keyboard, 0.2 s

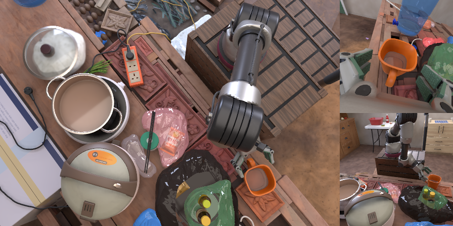R 309 1204 -9, 34 57 -75, -91 0 -41, 112. Camera 1308, -1 99 16, 100 1 0

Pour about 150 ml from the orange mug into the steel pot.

> d2 f27 s2 i1 e1
